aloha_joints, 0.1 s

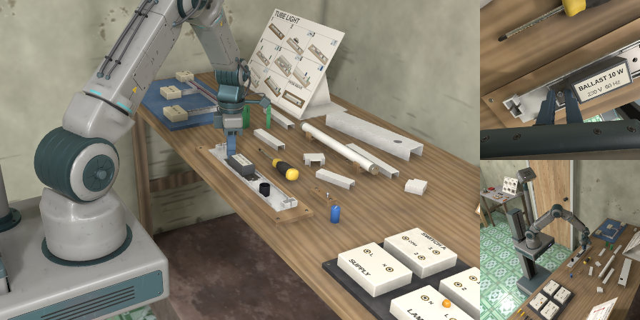R joints -22 42 12 98 -12 42 -117, 520 272 886, -1 0 -100, -40 -92 0, 14. Torso joints 536. Base. Camera -136 -902 1528, 45 78 -44, 87 -50 1
[-0.380, 0.725, 0.211, 1.710, -0.206, 0.734, -2.039, 0.12, 0.536, 0.000, 0.000, 0.000]

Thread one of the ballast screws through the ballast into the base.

[-0.290, 0.743, 0.336, 1.716, -0.331, 0.739, -2.405, 0.12, 0.536, 0.000, 0.000, 0.000]
